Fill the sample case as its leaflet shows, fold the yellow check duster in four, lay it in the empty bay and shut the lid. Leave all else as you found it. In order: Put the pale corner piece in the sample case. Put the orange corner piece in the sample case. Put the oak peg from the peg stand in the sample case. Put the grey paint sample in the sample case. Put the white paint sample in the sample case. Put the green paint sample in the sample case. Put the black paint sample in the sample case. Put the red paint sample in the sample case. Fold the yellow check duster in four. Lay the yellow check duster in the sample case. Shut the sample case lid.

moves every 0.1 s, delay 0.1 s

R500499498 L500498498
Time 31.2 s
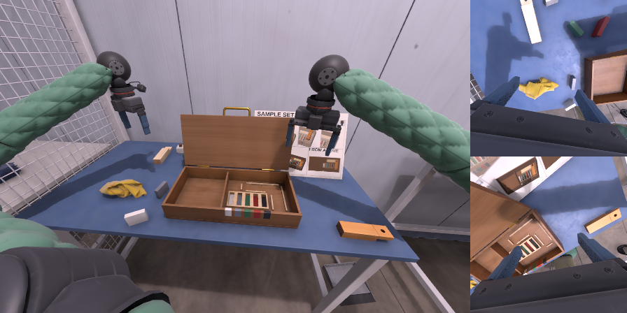C533 R561563360500600500588500453110e655561295 L405561394500600500588500453110e327560311 E528533

R500497498 L500496498
R501491499e497494503 L501490499e501491503
R501483499e498486502 L501483499e501482503
R500476498e497480503 L501477498e501477503
R500473497e497479504 L500473497e503478505
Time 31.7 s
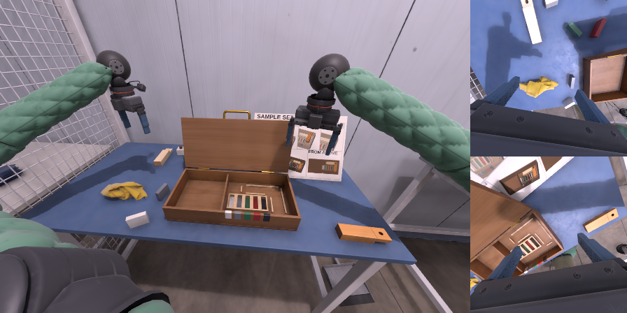C533 R561563360500600500588500453110e655562295 L405560394500600500588500453110e327561311 E528533

R500474498e497479503 L500473498e502478506
R501480499e497483503 L501480499e502480504
R501483499e497485502 L501482499e501481503
R500479499e497481503 L500478499e501478503
R500479498e497482503 L500479498e501478502
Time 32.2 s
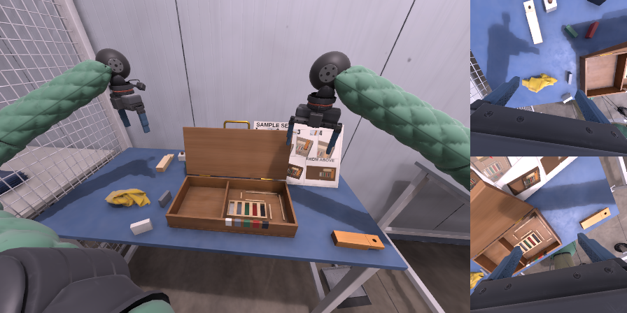C533 R561561360500600500588500453110e654561295 L405559394500600500588500453110e327561312 E528533

R501479498e497483503 L501480497e501479503
R501481498e497484503 L501480498e502480503
R500480498e497482503 L501479499e502480504
R500479499e497480503 L500478499e501477503
R500482499e498484502 L500482498e500479501
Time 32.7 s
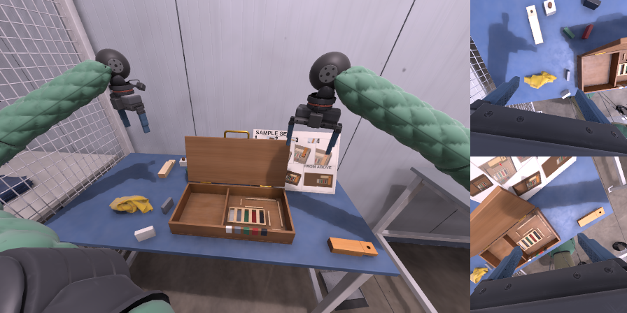C533 R561561360500600500588500453110e654561295 L405559394500600500588500453110e327561312 E528533

R501490498e498491502 L500490498e501485501
hold
hold
hold
hold
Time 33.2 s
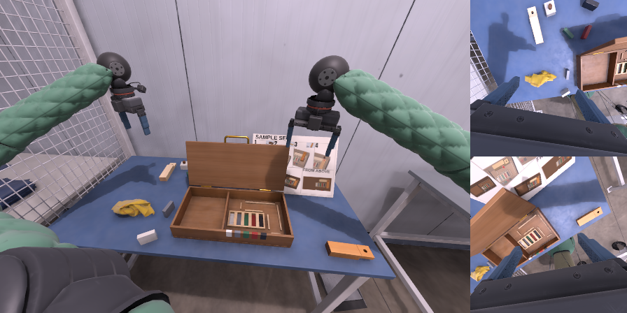C533 R561563360500600500588500453110e655561295 L405561394500600500588500453110e327560311 E528533

hold
hold
L500498498
L500500500500499500500
L499502501
L498503503500498500500
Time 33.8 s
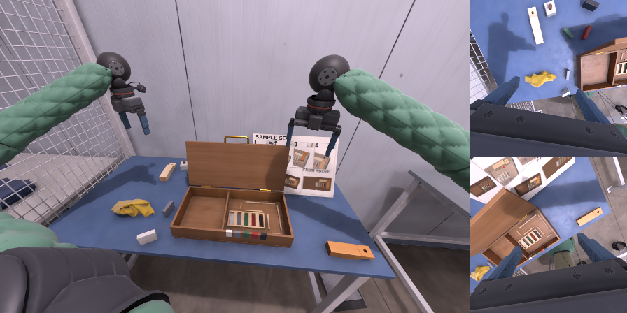C533 R561563360500600500588500453110e655561295 L405561394500600500588500453110e327561311 E528533

L497505504501497499500
L496506505501497499500e502504503
L495507505500497499500e503507505
L495509506500497499500e503506505
L494511508500496500500e502504504
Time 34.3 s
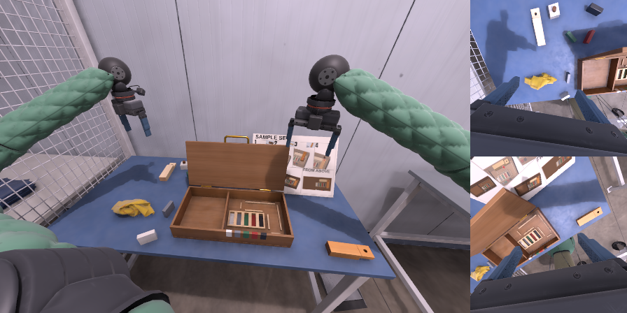C533 R561563360500600500588500453110e655561295 L403565397501600500591499458110e327563311 E528533

L494512509500495500500e502505504
L494514509500495499500e502506503
L493515510501495499500e501507501
R500499498 L493517510501495499500e502508502
L493518511500495499500e502508503
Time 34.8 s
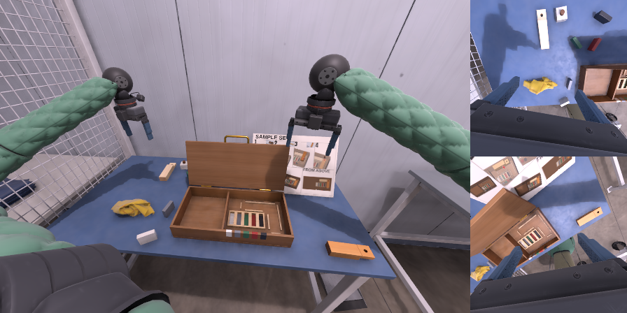C533 R561563360500600500588500453110e655561295 L399573403503600500594498465110e327567310 E528533

L494520512500495499500e504508506
L495522512500495499500e504509506
L495523512500495500500e504509506
L495524512500495500500e504509506
L495524513500495499500e504508506
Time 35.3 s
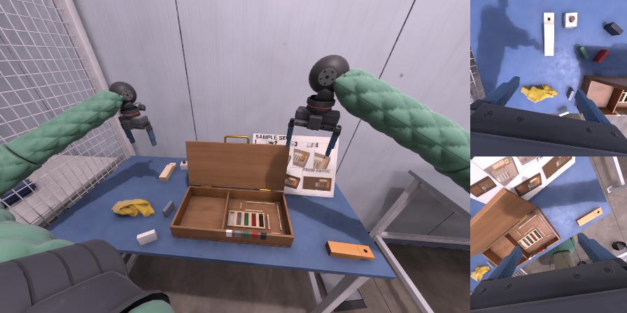C533 R561563360500600500588500453110e655561295 L396586410504600499597496474110e329574311 E528533

L497525512500495499500e505509507
L498525512500495500500e506509509
L499525512500495500500e506508509
L499525512501496500500e506508509
L501525511501496501500e506507509
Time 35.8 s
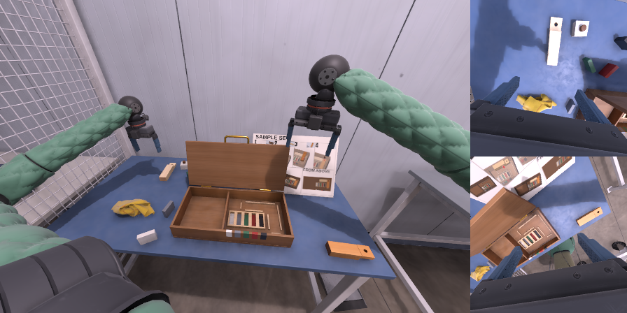C533 R561563360500600500588500453110e655561295 L394600418505600499599495484110e331582313 E528533

L502525511500496501500e507506511
L503523511500497500500e507505511
L503523510500497500500e506504510
L504523509501497501500e507505511
L505522509501498501500e507505511
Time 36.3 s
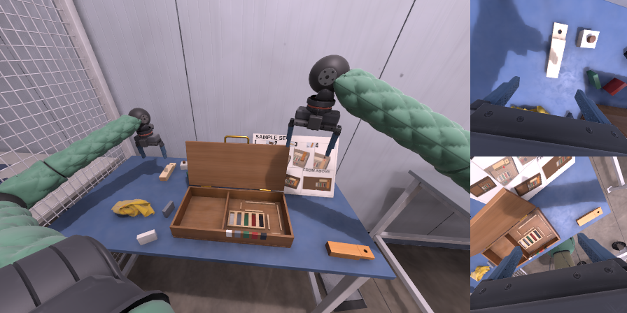C533 R561563360500600500588500453110e655561294 L395614425504600499599496490110e334588316 E528533

L505520509500498501500e507502512
L505517508500498501500e507502512
L505516507501498501500e507502511
L505515506501499501500e507503510
L505513505e507502511
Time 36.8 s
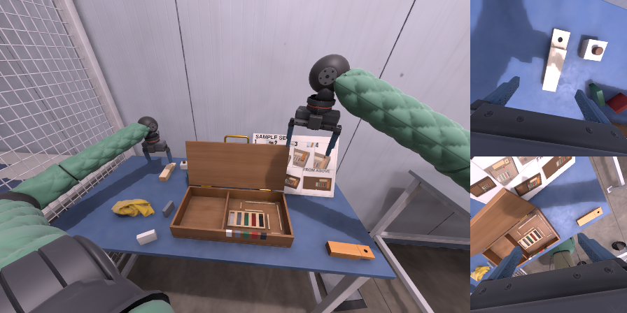C533 R561563360500600500588500453110e655561294 L397626430502600499600498495110e337592320 E528533

L505511504500499501500e507502511
L504509503
L504507503501499501500
L503506502
L502503501
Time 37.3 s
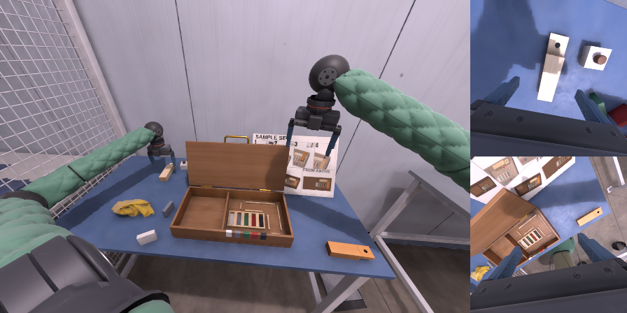C533 R561563360500600500588500453110e655561294 L399633433500600499600500496110e339594323 E528533

L501501500
L501500499
hold
hold
hold
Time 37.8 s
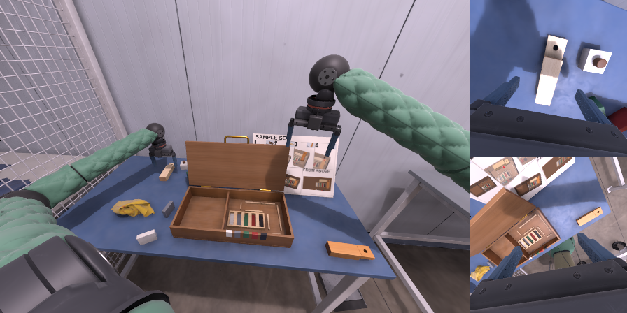C533 R561563360500600500588500453110e655561294 L400635434500600500600500496110e340594323 E528533

hold
L500497497
L499496496
L499496496
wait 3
R501499498 L502498498
R503499497 L504498499 B500500502
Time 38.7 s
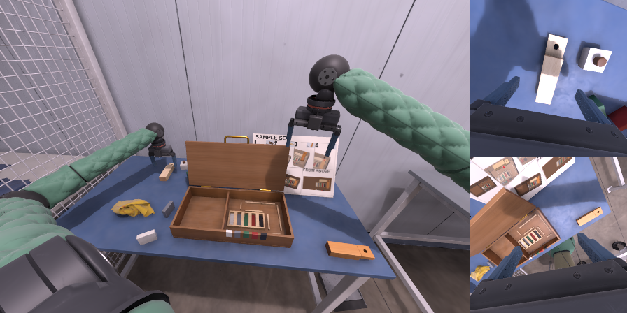C533 R561563360500600500588500453110e655561294 L400634434500600500600500496110e340594323 E528533

R504498497500501500500 L505498501500501500500 B500500504
R505498496 L507498502 B500499505
R506498496500501500500 L510498503500501500500 B500499506
R509499495500502500500 L513498504500502500500 B499499508
R510499495500502500500 L515498505501502500500 B499499510
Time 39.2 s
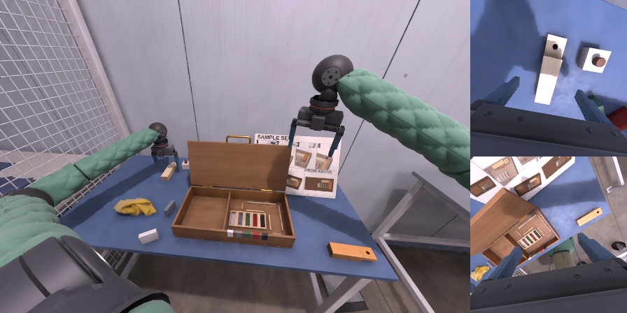C533 R563563359500600500588500452110e656561293 L404634436500600500600500495110e341594326 E528533

R511498493501503500500 L517498506501502500500 B500498511
R512498493501503500500 L519498507500503500500 B500498512
R514499493500503500500 L522498508500503500500 B499498514
R515499492500503500500 L524498509500503500500 B499498515
R515498491500503500500e510501489 L525498510500503500500 B499498516
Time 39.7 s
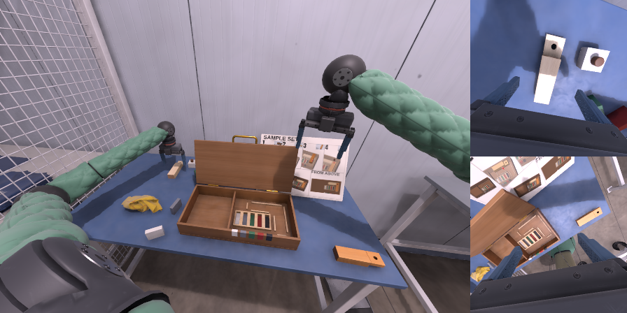C533 R569563356500600500585500447110e660562288 L413634440500600500600500490110e348598333 E528533

R516499490500503500500e509499489 L527498510501504500500 B499498517
R518499489500504500500 L530498510501504500500 B499498519
R519498489500504500500 L532497510500504500500 B499497520
R519499488500504500500 L533499510500504500500 B499497520
R519498487500505500500 L534498511500504499500 B499497521
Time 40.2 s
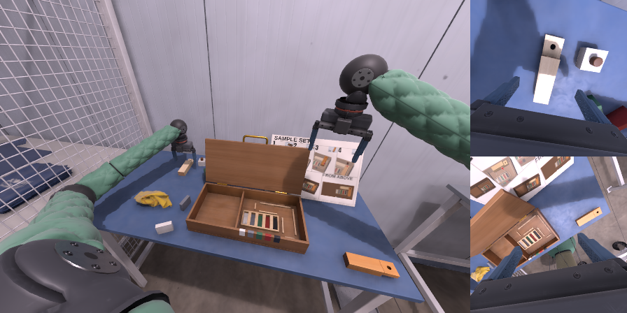C533 R578563352500600500581500442110e667561280 L428634446500600500599500483110e360606343 E528533

R519498487500505500500 L535498510501505500500 B500497522
R519499487500504500500 L536498510501505500500 B500497522
R521499486500505500500e512500481 L537498510500505500500 B499497522
R520498485500505500500 L538498509500505500500 B499497523
R520497484500505500500 L539498508501505500500 B499497524
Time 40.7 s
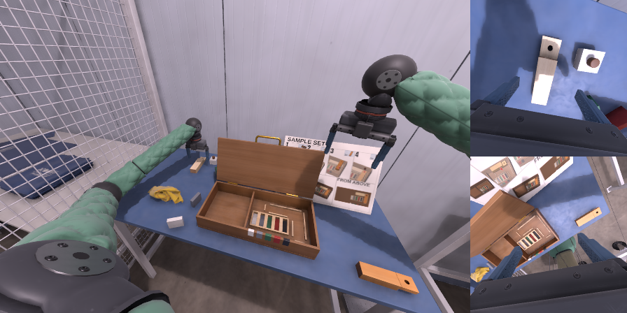C534 R588564345500600500576500435110e673562270 L447635452500600499597500475110e375612353 E528533

R520499484500505500500 L539499507500504500500 B499497523
R519499484500505500500 L539498507500504500500 B499497523
R520499484500505500500 L540498506500505500500 B499497524
R519499483500505500500 L540498505501505500500 B499497524
R519498483500505500500 L540497505501505499500 B499497523
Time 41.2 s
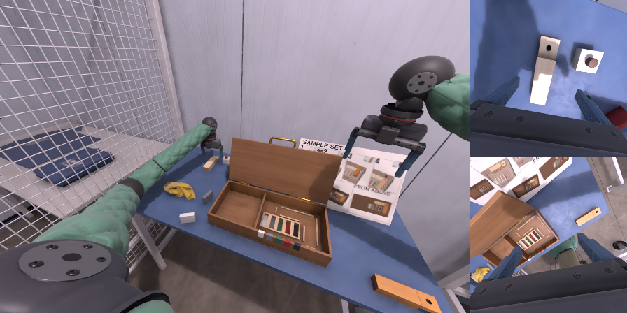C533 R598564338500600500569500428110e679562258 L468635457500600499594500466110e392616363 E528533

R518498483500504500500 L539498504500505499500 B499497523
R517498483500504500500 L538498503500505500500 B499497523
R516499483500505500500 L536498502501504500500 B499497521
R516499483500505500500 L535498501501504500500 B499497520
R515499484500504500500 L534498501500504500500 B499497520
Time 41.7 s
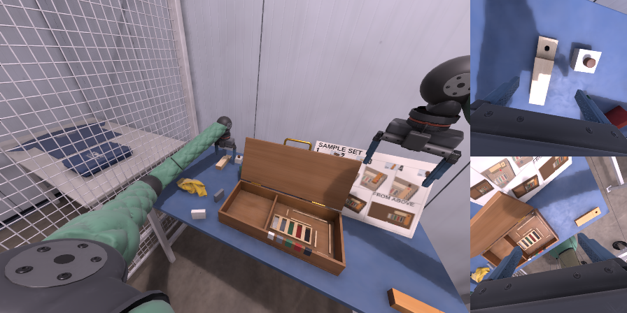C533 R607564330500600500563500422110e684562246 L488635460500600500591500458110e408617369 E528533

R514498485500504500500 L532498501500504500500 B499497519
R513498485500504500500 L531498500500504500500 B499498518
R512498485500503500500 L529498499500504500500 B499498518
R510499486500503500500 L527497499501503500500 B499498516
R510499487500503500500 L524499499501503500500 B499498515
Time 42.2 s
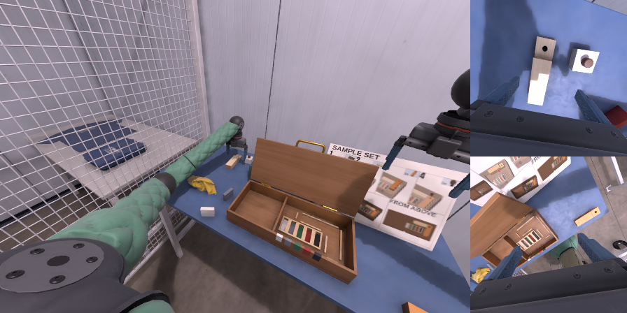C533 R614564322500600500557500418110e687562235 L505635461500600499587500451110e421617374 E528533

R509499488500503500500 L523498498500503500500 B500498513
R507499490 L519498499500502500500 B500498512
R506499491500502500500 L519499498500502500500 B499499511
R505498492500502500500 L515499498500502500500 B499499509
R504497492500502500500 L511497498 B500499507
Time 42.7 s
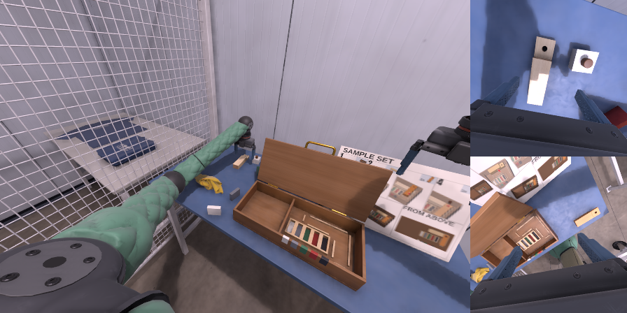C533 R619564317500600500553500415110e688562227 L517635461499600500585500447110e430616376 E528533

R503498494 L509498499500501499500 B500499506
R502499496500501500500 L507499499 B500499505
L504499499500501500500
R500499498
hold
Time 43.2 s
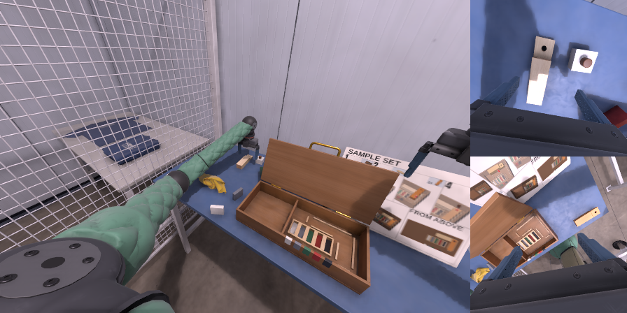C533 R621564315500600500551500414110e689562224 L522635461500600499584500445110e434616377 E528533

L499498499
hold
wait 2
E495505
E475522
E450544
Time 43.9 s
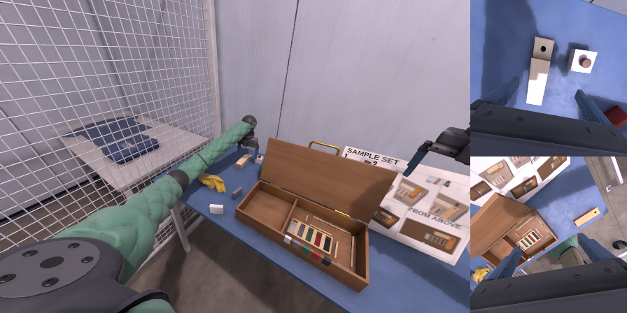C534 R620563316500600500552500415110e689562226 L519634461500600500584500446110e433616376 E527533

E435558
E441553
hold
hold
hold
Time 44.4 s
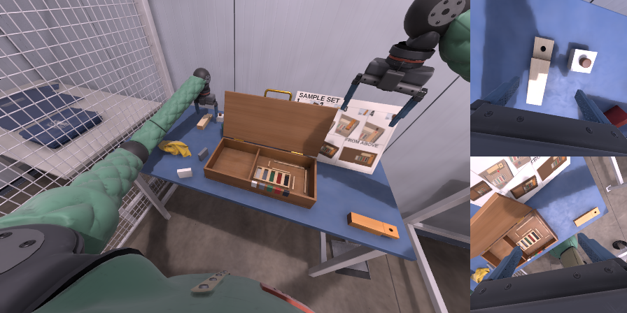C548 R592558347500600500573500432110e683557279 L456629460500600499596500471110e396611355 E512547

hold
hold
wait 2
L495501498500499500460e501497502
L490504497e494495500
L485510497501498500500e488494498
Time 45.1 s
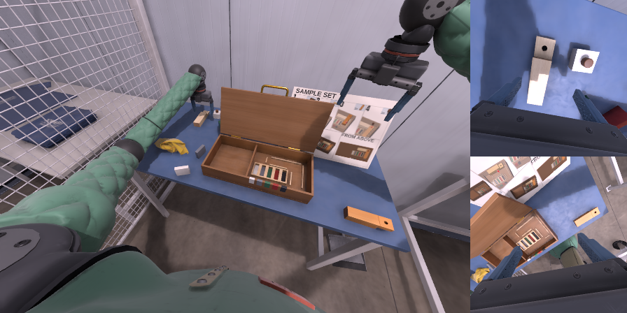C548 R591558348500600500574500432110e682557281 L452630460500600499596500472091e393610354 E512548

L483516497e489498496
L487520497500499500500
L495521498
L500515499
L500510499
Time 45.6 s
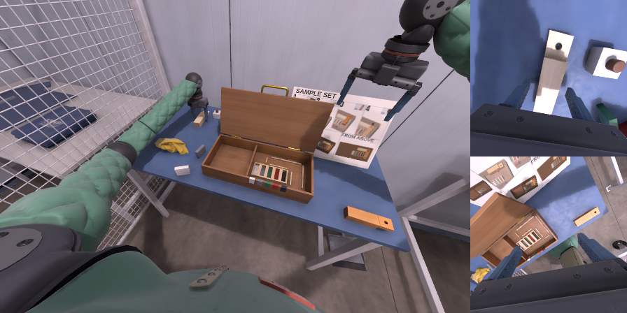C548 R591558348500600500574500432110e683557281 L447640459500600500597500474070e387611351 E512548

hold
hold
L500498499500499500460
L500499499500499500460
L500499499500500500460
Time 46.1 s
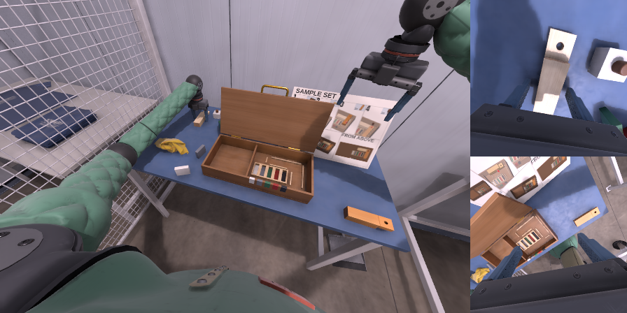C548 R591558348500600500574500432110e683557281 L447642459500600500597500475070e387612350 E512548

hold
L499498499501500500460
L499498499501500500490
R500499498 L499497499500500500490
R501502496500502500500e501500498 L500492499500500499490
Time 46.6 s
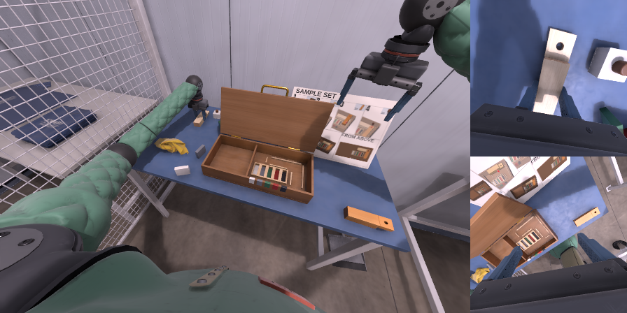C548 R591558348500600500574500432110e682557281 L447642459499600500597501475039e387612350 E512548

R503507493500505500500e505497491 L500484499
R507515487500509500500e510489479 L500473499500500500500
R510522481500513500460e514485469 L500466498e501480511
R512526477501515500500e515484463 L501461497500501500500e493468512
R513531476501517500500e514493462 L500461494e487463511
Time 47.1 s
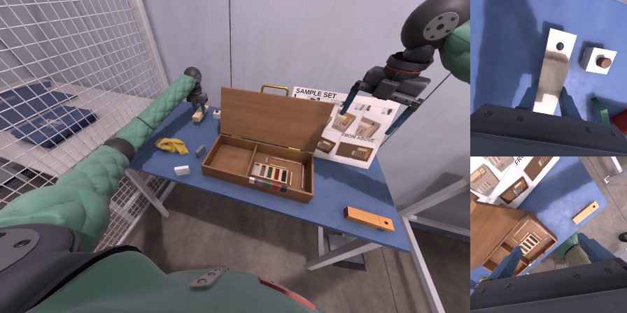C548 R594567342501600500562500422107e687552271 L447630459500600500597500474039e386607352 E512548

R513530476500518501500 L501465486500503500500e484465507
R513531477500518501500 L501470478500506500500e479467502
R513532477500518500500 L502479465500509499500e472470495
R513531476500517500500 L503486453499512499500e471483487
R513530476500517500500 L503493446499514499500e475496484
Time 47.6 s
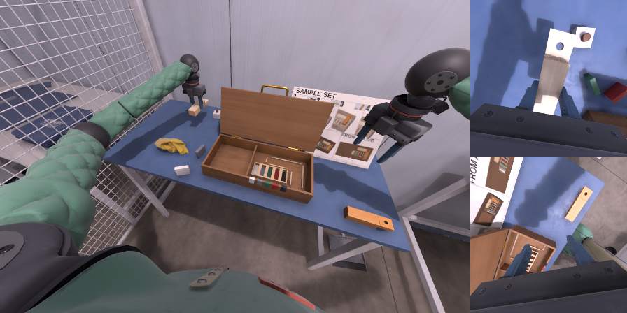C548 R602584330500600500533500406070e694552250 L448615447499600501593501464039e371589352 E512548

R514531475500518500500 L505498443499514500500
R513531476500518500500 L505500445499514500500
R514532476500518500500 L505500444499515500500
R513532476500518500500 L505500444499515499500
R513531477500518500500 L506499444499515499500
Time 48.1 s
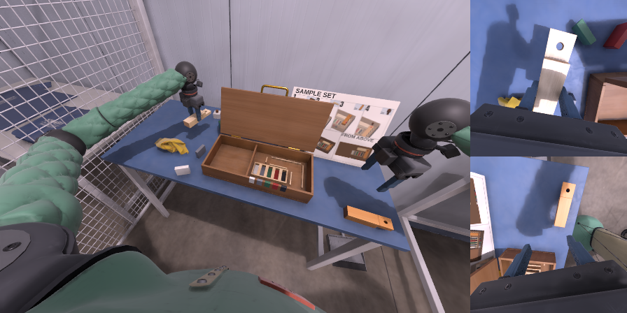C548 R609602318500600500500500400070e697554229 L451614418499600501581501441039e357588342 E512548

R513531476500518500500 L509499445499515500500
R513531477500517500500 L514499447499516500500
R511532480500515500500 L522499451499517500500e500500500
R509534484500512500500 L530500454500518500500e504491508
R506531490500508500500 L538500462500517499500e515494517
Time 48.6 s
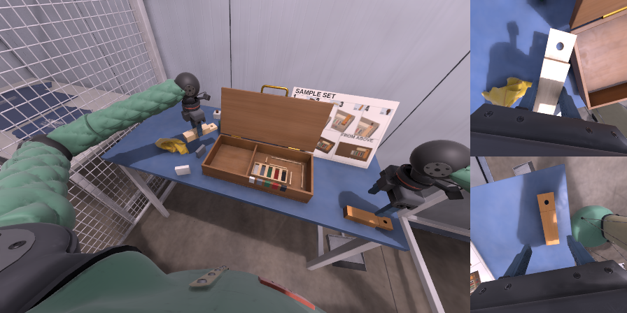C548 R616620307500600500469500405070e697553212 L460614391499600500560501420039e350588336 E512548

R503528494500504500500 L544499469499517499500e525503523
R501520497 L550499476499517500500e535497532
R499511498 L552499483500517500500e542496535
R499504499 L552498488500515499500e543494534
L554498490500515499500e545492534
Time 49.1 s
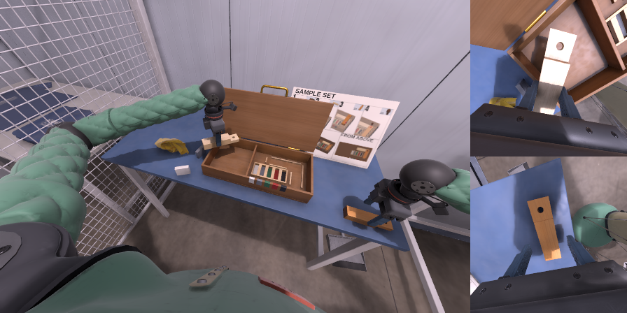C548 R617632305500600500464500407070e697554209 L485615378499600500532500405039e362585348 E512548

L553497492500514499500e549494532
L553498492500514500500
L553499492500514500500e552494528
L552498493500514499500e550484526
L553498492500514499500e552490523
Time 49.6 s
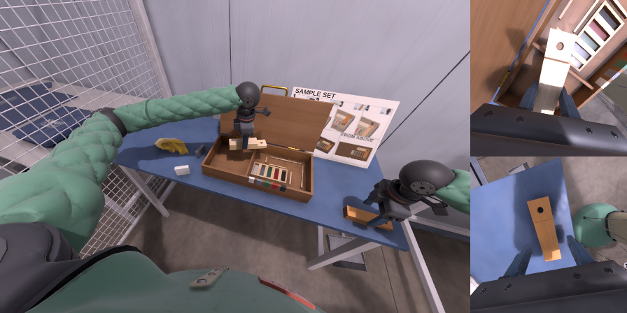C548 R617632305500600500464500407070e696554209 L514615374499600500506500400039e388581364 E512548

L553498492500514499500e555499519
L552499492501514499500
L552500492501514499500
L547505493500513500500
R498499499 L542512494500511500500
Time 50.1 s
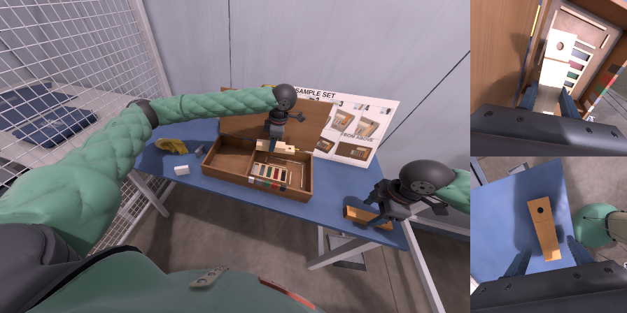C548 R617632305500600500464500407070e696554209 L542615370499600500480500402039e415578374 E512548

L530521495500508499500
L518528497500505499500
L508530498
L502528499501501499500
L500520499
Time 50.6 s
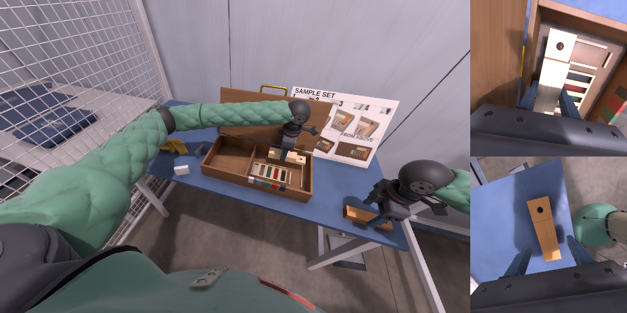C548 R616632305500600500464500407070e696554209 L555629369499600500470499405039e429585375 E512548

L499510499
L499504499
L499502499
L499501499
hold
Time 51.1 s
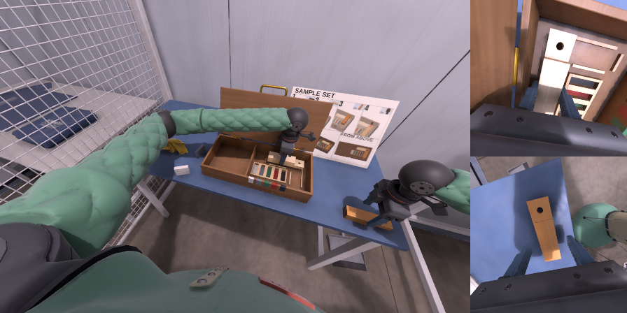C548 R617632305500600500464500407070e696554209 L555634369500600500469500405039e429588374 E512548

hold
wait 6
R498497499 L497499500
L497499501
hold
hold
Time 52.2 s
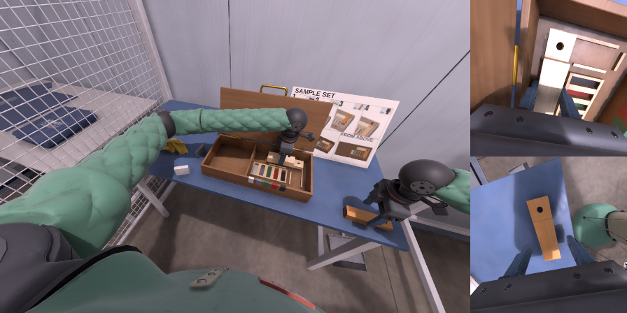C548 R616632305500600500464500407070e696554209 L554635369500600500469500405039e429588374 E512548

hold
L498499499
L497500500
L497502500
L498503500e503500500
L499503499
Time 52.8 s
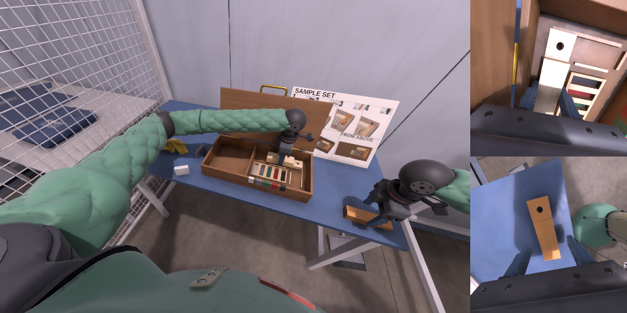C548 R616632305500600500464500407070e696554209 L554636369500600500469500405039e428589374 E512548

L499502499
L499503499
L499502500
L499498499
hold
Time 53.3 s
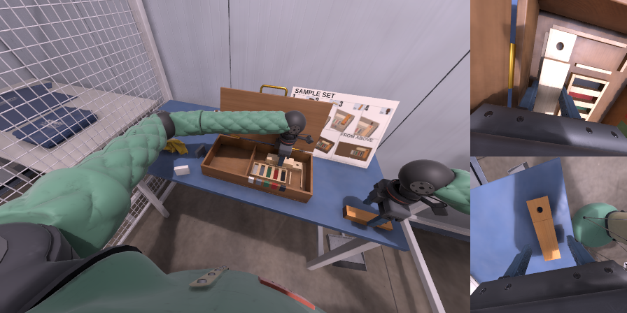C548 R616632305500600500464500407070e696554210 L554638369500600500469500405039e428589374 E512548

hold
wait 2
L499498500
L499497500
L499493500
L499492499
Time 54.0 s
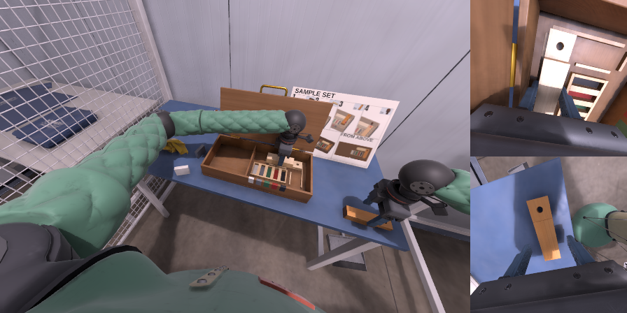C548 R616632305500600500464500407070e696554209 L554637369500600500469500405039e428589374 E512548

L499494499
hold
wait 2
L499499499
L499500498
L500501498
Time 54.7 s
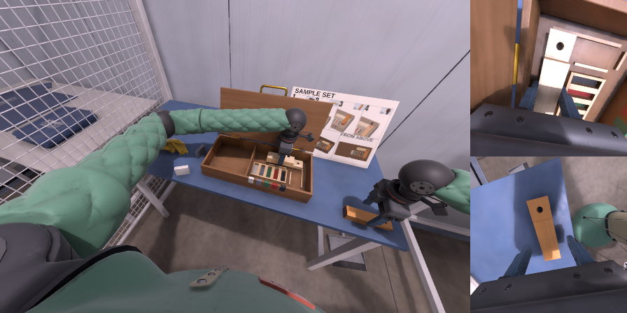C548 R616632305500600500464500407070e696554209 L554635369500600500469500405039e428588374 E512548

L500502498
L499502499
L499502499
L499502499
L499502499
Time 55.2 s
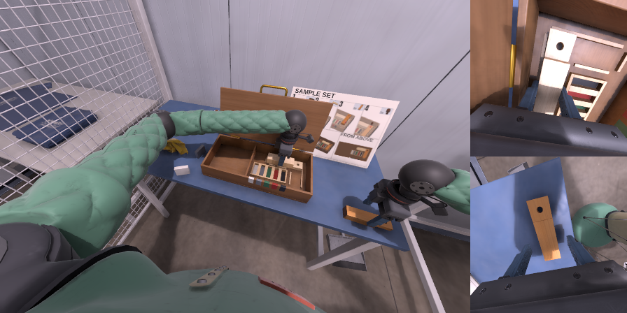C548 R616632305500600500464500407070e696554209 L554637369500600500469500405039e428589374 E512548

L498502500
L498502500
L499502499
hold
L499498499
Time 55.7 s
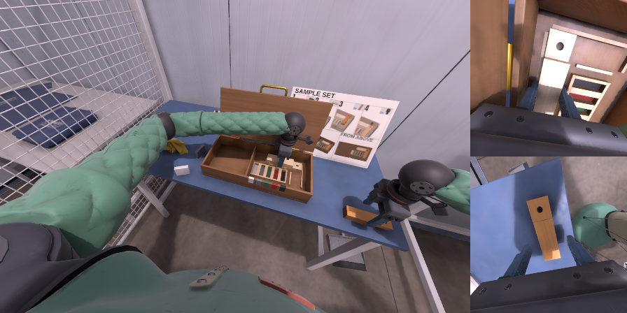C548 R616632305500600500464500407070e696554210 L554639369500600501469500405039e428590373 E512548

hold
hold
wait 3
R499503499
R498509499
R498516500
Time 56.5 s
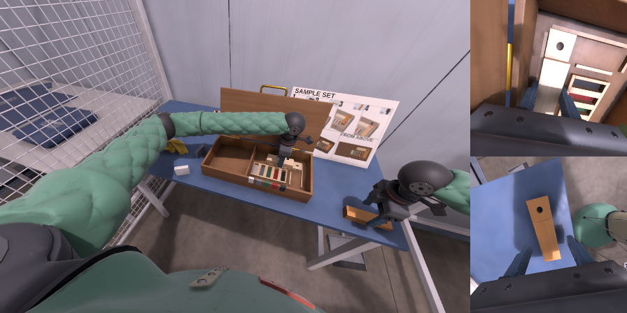C548 R616633305500600500464500407070e696555210 L554639369500600500469500405039e428590373 E512548

R499519501
R499516501
R499510500500500500460 L499499499500500500514
R499504499500500500460 L499499499500500500508
R499500499500500500460
